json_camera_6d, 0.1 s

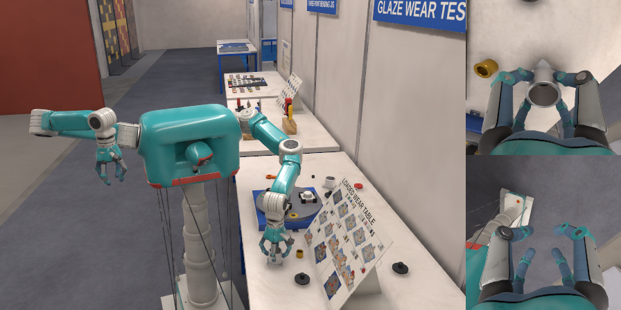R -417 81 1319, 4 92 39, -98 -4 19, 44, tips 0 -29 123, 29 0 123, 0 29 123, -29 0 123. L 153 357 1367, 5 92 40, -26 40 -88, 43, tips 0 29 122, 28 0 122, 0 -28 121, -28 0 121. Base. Camera 897, -4 -92 -38
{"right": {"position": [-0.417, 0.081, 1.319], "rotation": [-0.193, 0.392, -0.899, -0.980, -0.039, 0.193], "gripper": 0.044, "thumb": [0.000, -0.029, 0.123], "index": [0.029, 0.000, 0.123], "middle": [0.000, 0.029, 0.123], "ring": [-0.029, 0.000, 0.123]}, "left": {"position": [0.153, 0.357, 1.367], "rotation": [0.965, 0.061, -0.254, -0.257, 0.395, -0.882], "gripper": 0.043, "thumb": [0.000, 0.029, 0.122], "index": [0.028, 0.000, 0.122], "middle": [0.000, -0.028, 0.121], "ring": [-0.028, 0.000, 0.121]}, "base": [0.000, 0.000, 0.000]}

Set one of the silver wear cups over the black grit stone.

{"right": {"position": [-0.417, 0.081, 1.320], "rotation": [-0.193, 0.391, -0.900, -0.980, -0.039, 0.193], "gripper": 0.044, "thumb": [0.000, -0.029, 0.123], "index": [0.029, 0.000, 0.123], "middle": [0.000, 0.029, 0.123], "ring": [-0.029, 0.000, 0.123]}, "left": {"position": [0.155, 0.317, 1.371], "rotation": [0.960, 0.067, -0.271, -0.275, 0.388, -0.880], "gripper": 0.028, "thumb": [0.000, 0.009, 0.114], "index": [0.001, 0.000, 0.108], "middle": [0.000, -0.001, 0.109], "ring": [-0.001, 0.000, 0.109]}, "base": [0.000, 0.000, 0.000]}
